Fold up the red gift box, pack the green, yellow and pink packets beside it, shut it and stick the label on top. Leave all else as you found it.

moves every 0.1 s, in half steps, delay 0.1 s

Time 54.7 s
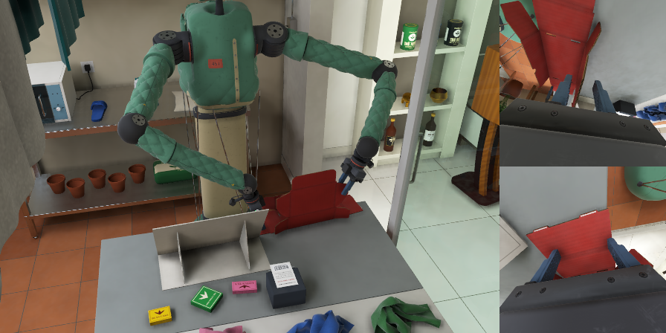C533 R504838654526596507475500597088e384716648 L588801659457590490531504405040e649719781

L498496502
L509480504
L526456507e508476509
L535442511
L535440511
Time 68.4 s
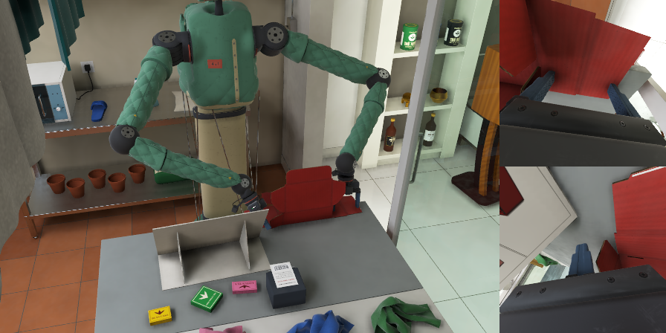C533 R515830633559571460509543590000e370735657 L599838675504598479598500519100e646733791

R522510528529506470500
R497510544533506483500
R484508550535508491500e490494500
R484512550535514493500e494498501
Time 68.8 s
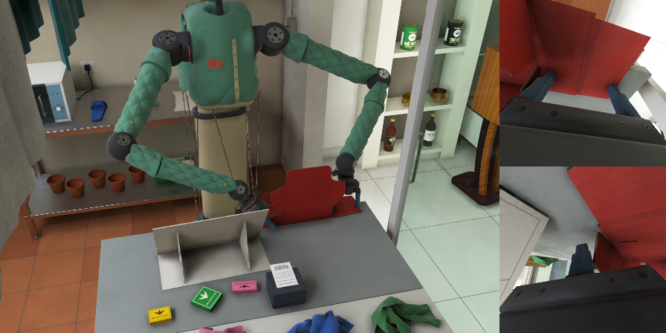C533 R517833640567569473519520596000e366741661 L599838675504598479598500519100e646733791

R486508544536528497500
R492506542537540501500
R500504539536544505500
R505502536534546507500
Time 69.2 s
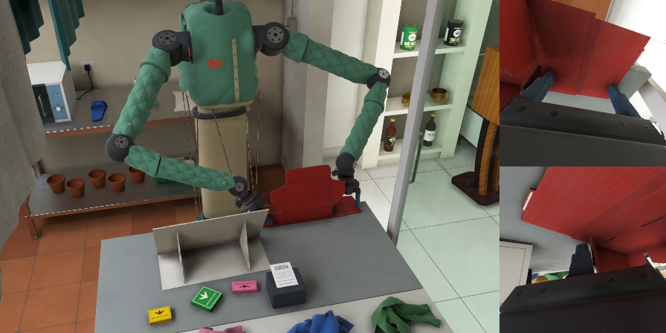C533 R515835649561575475544494590000e364748665 L599838675504598479598500519100e646733791

R511500535530550506500e531544514
R515500534528552507500e538548517
R518498529526554507500e545550520
R519498525522554508500e553550520
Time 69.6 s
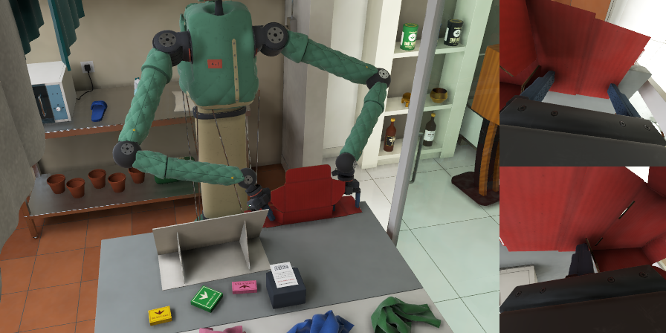C533 R518835655547584472574481565000e370757669 L599838675504598479598500519100e646733791

R523500524518556509500e563552520
R529500521513554512500e575548518
R537500519506546517500e596536511
R544502516498534523500e609522503
